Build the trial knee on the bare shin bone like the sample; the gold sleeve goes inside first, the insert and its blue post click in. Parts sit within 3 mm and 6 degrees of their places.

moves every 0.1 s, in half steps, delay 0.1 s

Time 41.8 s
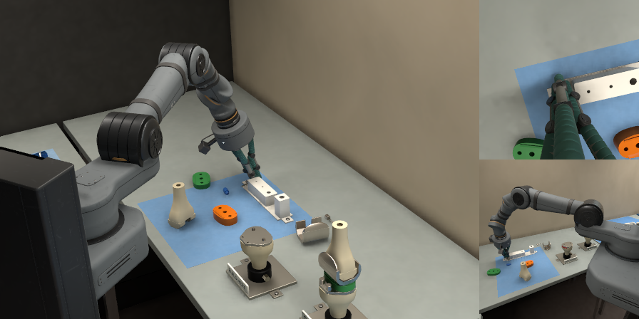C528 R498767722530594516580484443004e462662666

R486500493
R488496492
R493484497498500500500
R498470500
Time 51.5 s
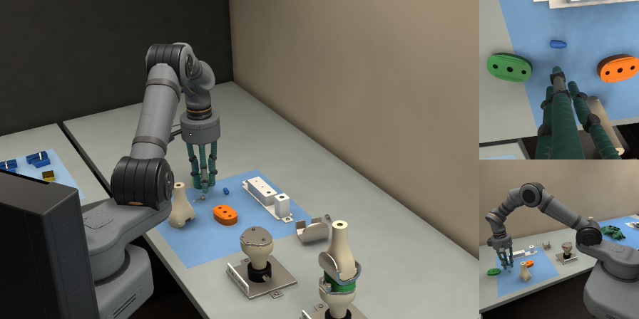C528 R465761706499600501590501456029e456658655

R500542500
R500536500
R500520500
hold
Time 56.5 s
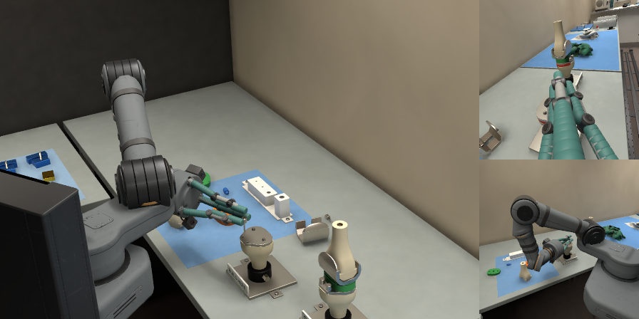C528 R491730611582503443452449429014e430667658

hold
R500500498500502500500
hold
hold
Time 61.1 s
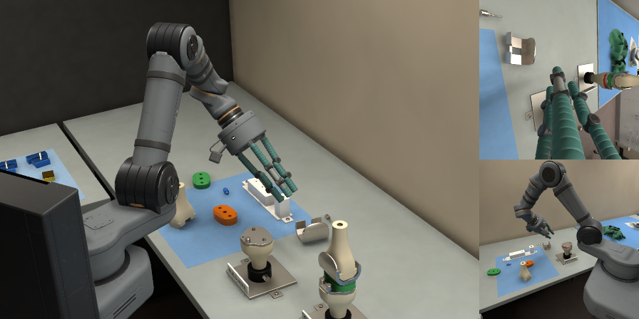C528 R517735646555574461576436486029e461640634

R524510528495474527500
R524510528495474527500
R526510525497472527500
R526510525499472527500
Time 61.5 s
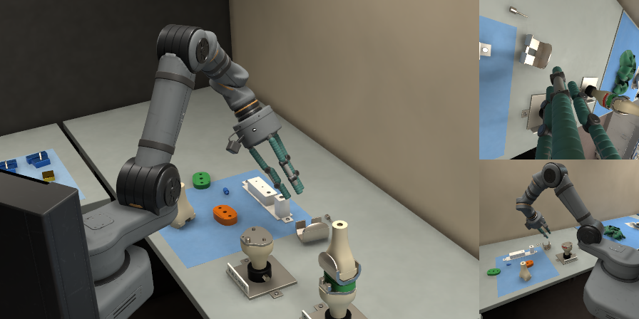C528 R521736651547582467587451502029e467641632

R524512526499472525500
R524512526499472525500
R524514528501470524500
R524514528503468524500
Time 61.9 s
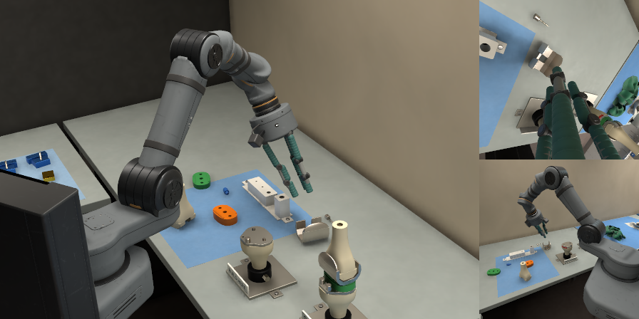C528 R526739657536590474593469521029e474644632

R524516526502468522500
R524516528502468522500
R524518528504468522500
R524520526506468521500
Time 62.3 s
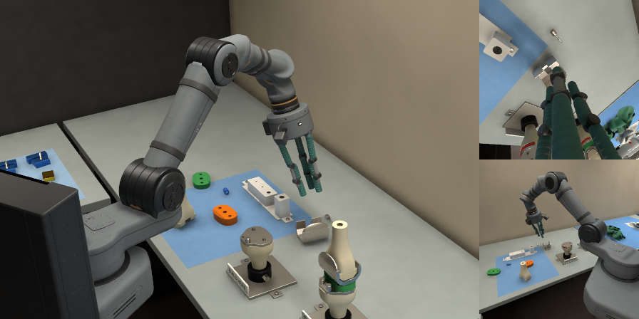C528 R532742663524596483588486545029e481649632

R526522525508468519500
R526524527508468519500
R524530528508468519500
R524536528510468518500
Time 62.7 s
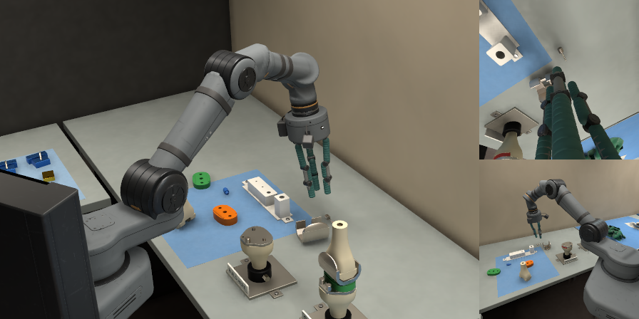C528 R537746668513599491578495562029e490657633

R524544526510468516500
R521550522509472514500
R513552516508482509500
R508546511505490503500
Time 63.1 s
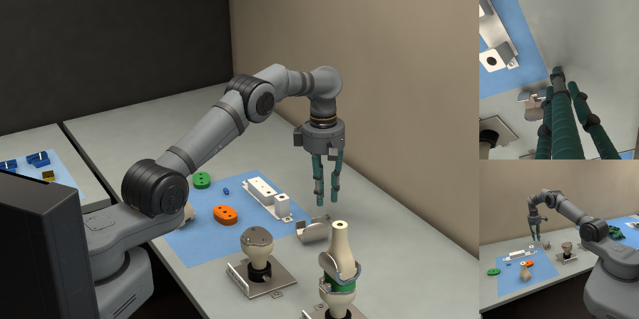C528 R541756674501600498563500578029e499671634

R503524505
R502508502502498500500
hold
hold
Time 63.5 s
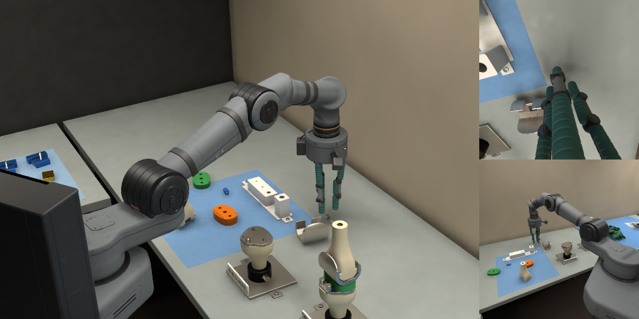C528 R543762675500600501559500581029e501676635

R499514504500498500500
R497530507498496498500
R497536505
R498528502
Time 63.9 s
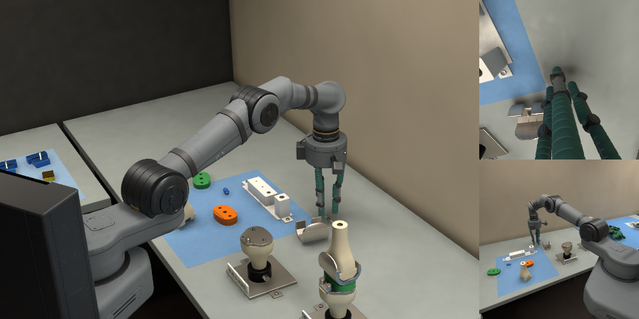C528 R542766676500600500557500582029e501678636

R500516500
hold
hold
hold
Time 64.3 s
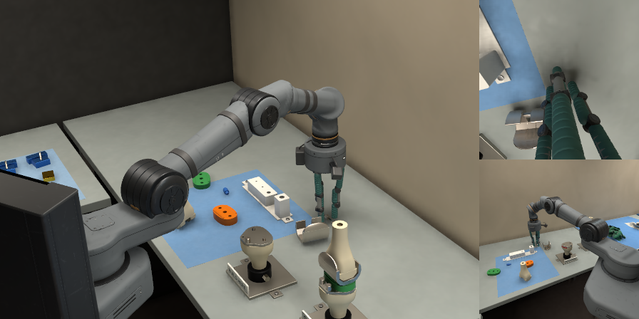C528 R542769676500600500557500582029e501680636

hold
R502502500500500500479
hold
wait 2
R500500498
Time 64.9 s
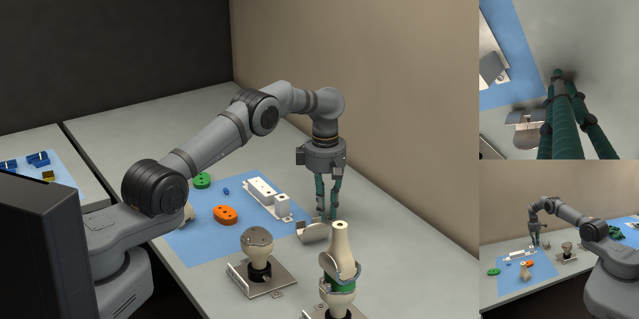C528 R542769676500600500557500582018e501680636

hold
hold
hold
hold
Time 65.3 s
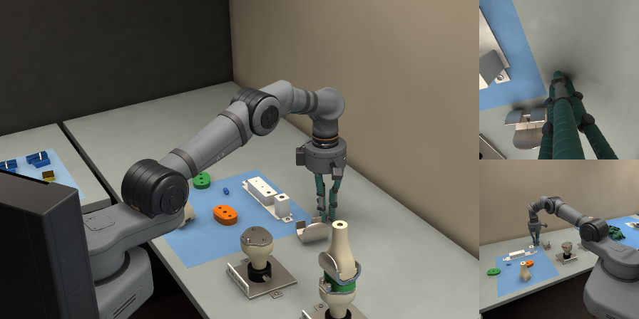C528 R542769676500600500557500582014e502680636

hold
R500474500
R500446498
R492424491497510495500
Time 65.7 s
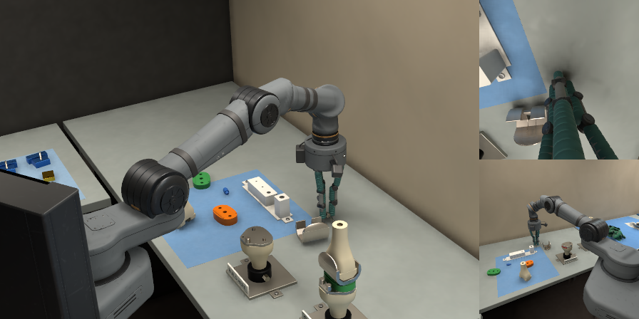C528 R542767676500600500557500582014e501678636

R485420485492520489500
R479428478489528486500
R476444474490532484500
R476458474490532482500
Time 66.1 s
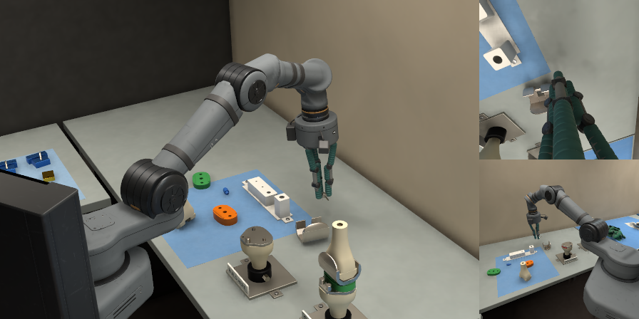C528 R539750672509599495569497572014e495664634

R476466474490532482500
R476472474492532481500
R476474472494532481500
R476476472494532479500
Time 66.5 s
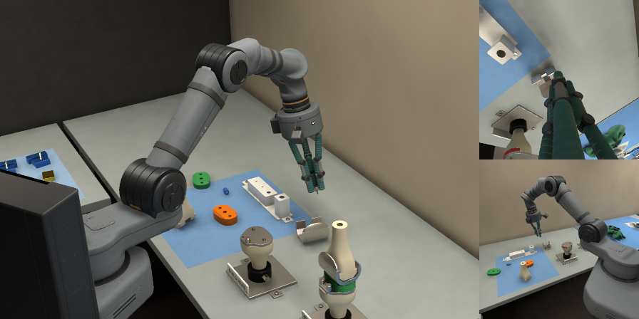C528 R535743667519597488582491556014e486653633

R476478474496532478500
R477482476498532478500
R478482474497532476500
R478484472497530476500
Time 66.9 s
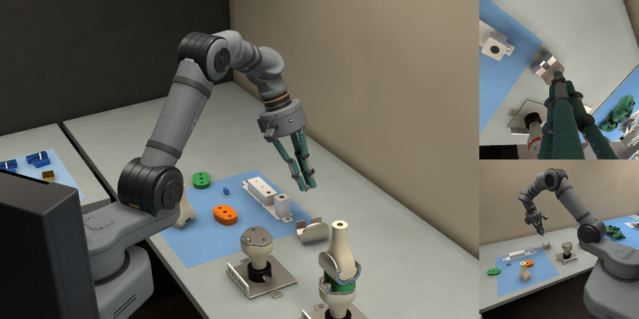C528 R529738661532592479591476533014e477646632

R476486474499530476500
R476486474501530475500
R476486474501530475500
R476488474503528473500
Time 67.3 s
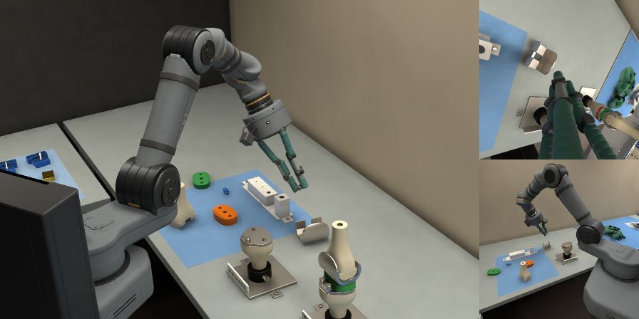C528 R525735655543586471590459512014e470642632

R476488474503528473500
R476488474505528473500
R478490474505526473500
R476492474504526471500e481502508
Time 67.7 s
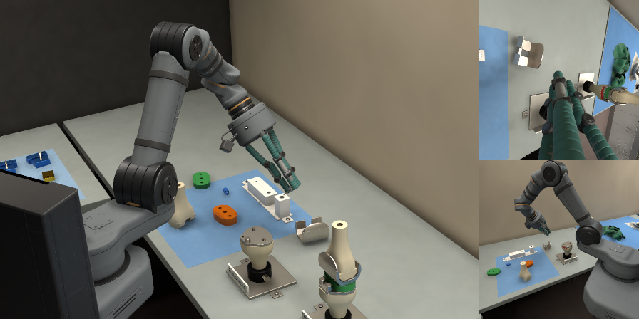C528 R520732649553577464581441493014e463639633

R476492474506526470500e482504510
R478492474508524470500
R476492474508522470500
R474492475508522470500
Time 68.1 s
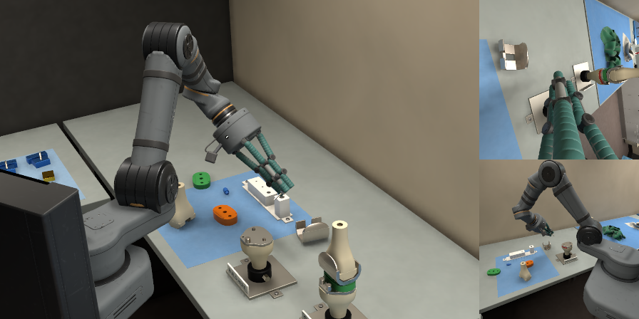C528 R515731643562566458563426476014e459640635

R476494474510522469500
R476494474510520469500
R476494474510518469500
R476494474512518467500
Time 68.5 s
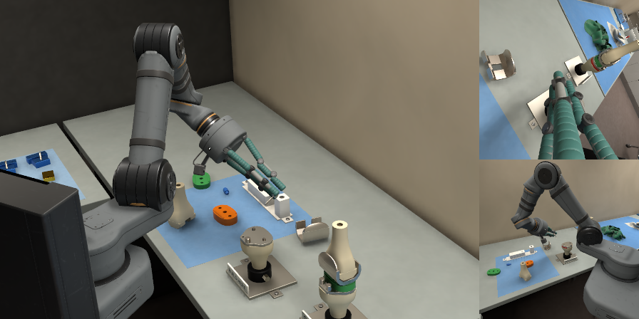C528 R510729638568556453543417464014e454641638

R477494476512516467500
R475496477512516467500
R476496474514516467500
R476496474514514467500
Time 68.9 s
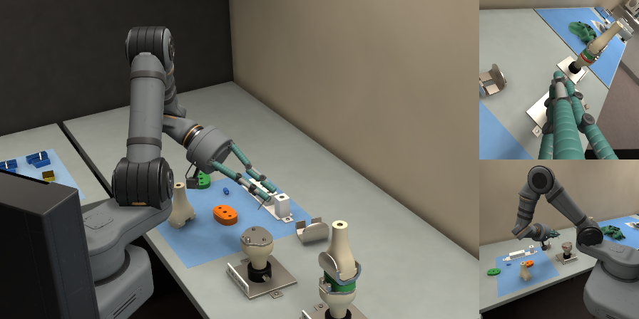C528 R505728632575541448513414451014e448644644

R476498474514512467500
R474498475514512467500
R474498475514510467500
R476500474515508466500
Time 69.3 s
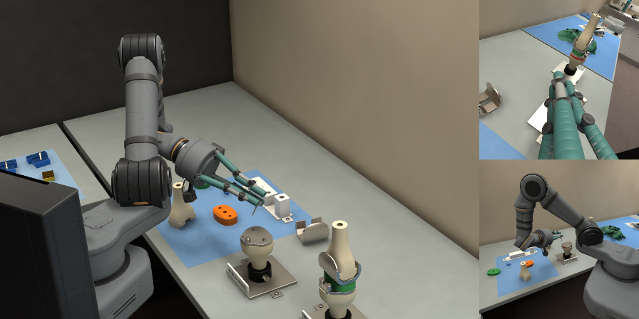C528 R499727626579527445487420442014e443650650

R476500474515508466500
R476502474515508466500
R475504477515506466500
R477504476514504467500
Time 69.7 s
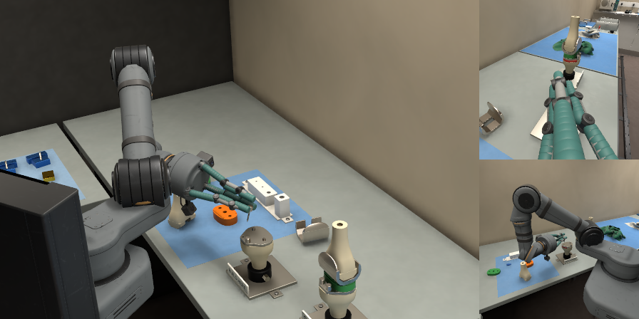C528 R494728621582513444465433434014e436659656

R479506478514502469500
R482510481511502475500
R487512486509502484500
R494510493
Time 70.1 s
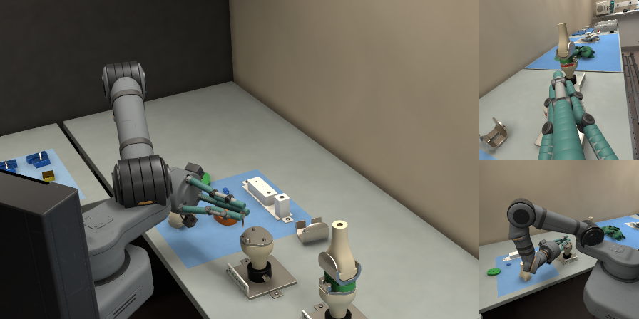C528 R490729616582500443451449429014e430670661

R500504498502500500500
hold
R500500500500500500500
R500502500
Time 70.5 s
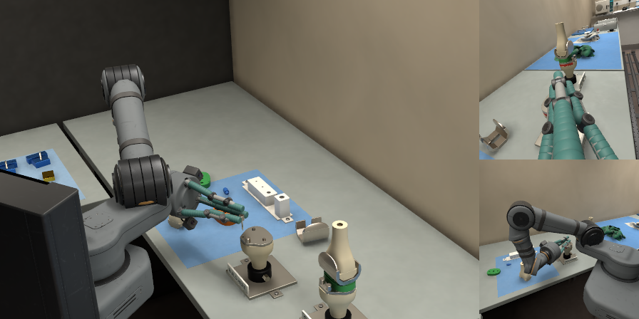C528 R490730616582500443450451429014e429672662

R502508498496500503500
R503514495493500506500
R501516496495500505500
R500516498
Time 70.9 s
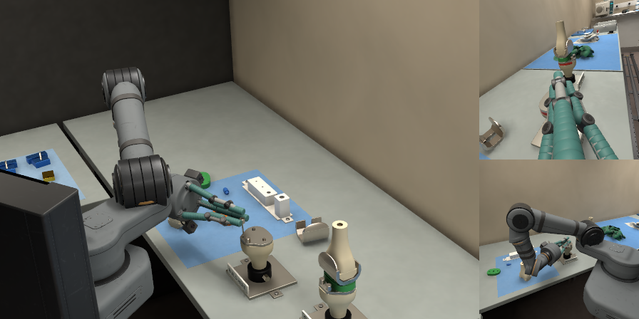C528 R490732615582500443451448430014e429674662

R500518500
R500520500
R500524500
R500524500
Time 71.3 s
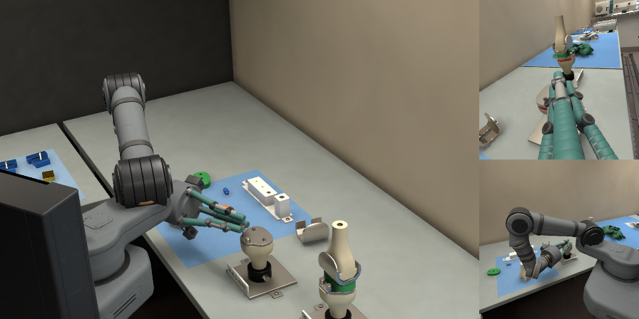C528 R490736615582500443452447430014e429677664

R500514500
hold
hold
R500500500500500500510
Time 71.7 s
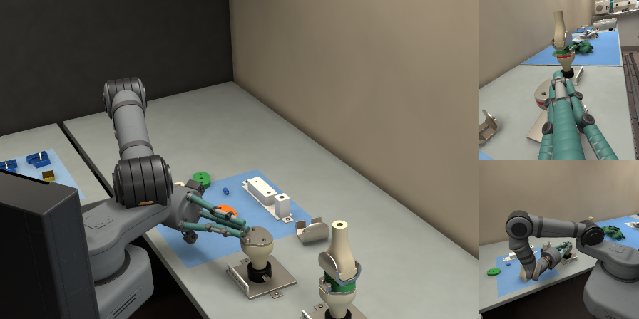C528 R490739615582500443452447430014e428681664

R500500500500500500508
hold
hold
hold
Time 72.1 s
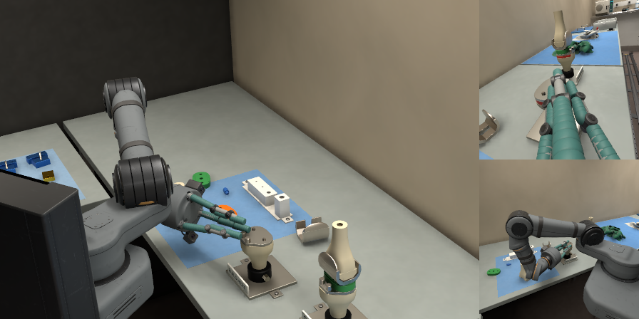C528 R490739615582500443452447430022e428680664

hold
R488482509
R478460521500500502540
R473444538502500510540
R479438555504500520540
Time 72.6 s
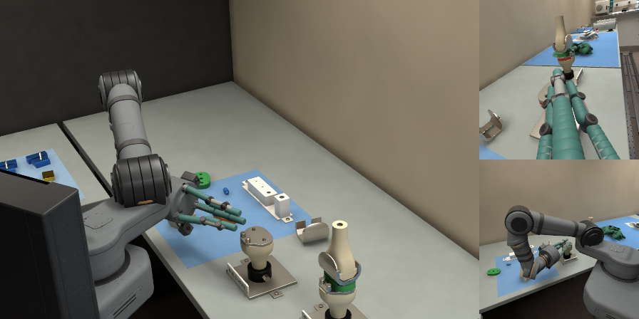C528 R487733618582502443453446430025e426675663

R482446571506498527540
R482460579507498533538
R481474586507496535500
R481484588507494535500
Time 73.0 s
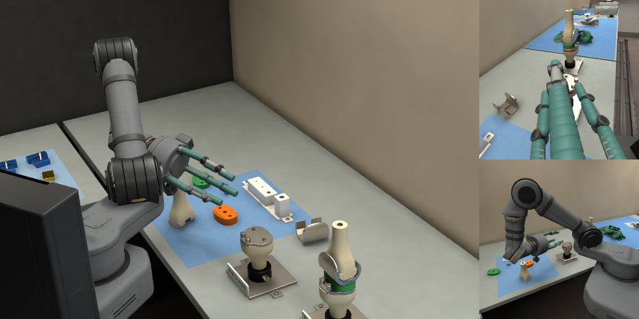C528 R482723633579524444466441427058e428653654

R483490585507494533500
R483494585507494533500
R485498585509492535500
R485500585511490534500
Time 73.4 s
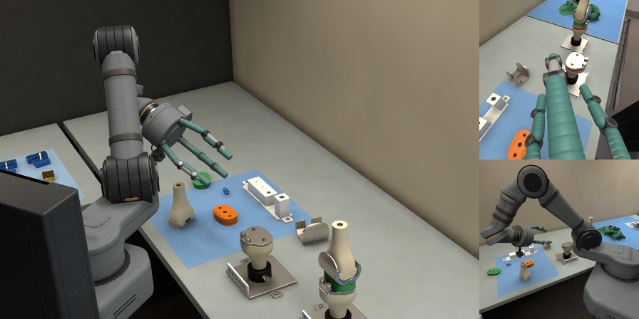C528 R478721652572547449486438423074e430645649

R483504585511490534500
R483508585511490534500
R483512587511490534500
R485516587513488534500
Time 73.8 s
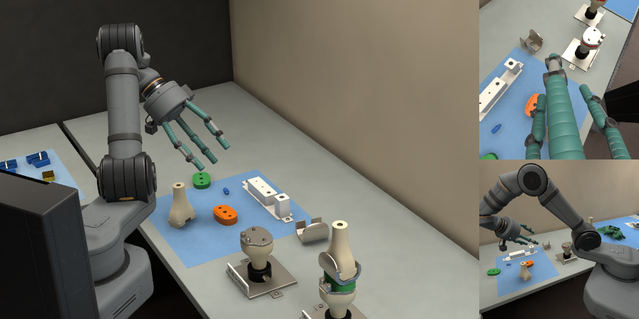C528 R474721668562566457504443418074e432644649

R483518585513488534500
R483520585515488534500
R483526585515486534500
R485530585517486533500
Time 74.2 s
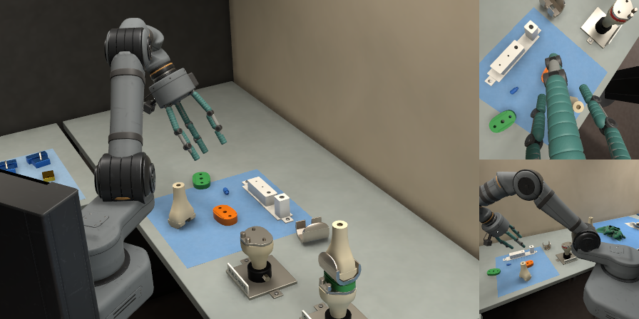C528 R469725688543585470527455415074e436647653

R483534587517486533500
R483538587519486533500
R483548587519484531500
R483556585521484530500
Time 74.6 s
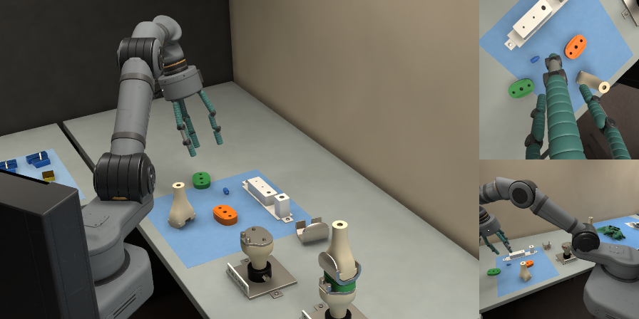C528 R465732706524596483545474415074e441655660

R483570583520486529500
R487580576518488527500
R490588559515490521500
R494586542513494514500
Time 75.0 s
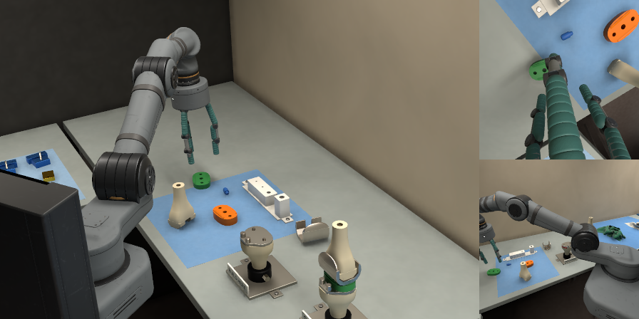C528 R462745721507600495556492417074e446669667

R497570523
R500550510505498503500
R499528504
hold
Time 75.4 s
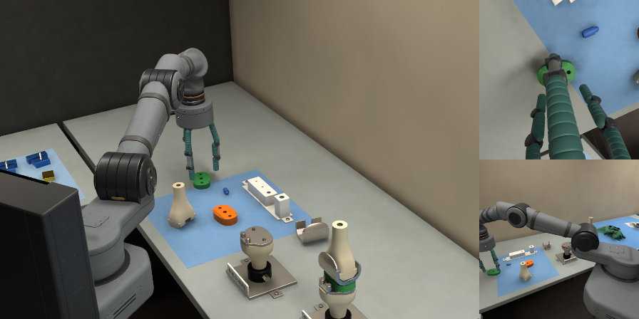C528 R461761727500600500559500419074e449678669

hold
hold
R496516503500500502500
R493532506501502504500
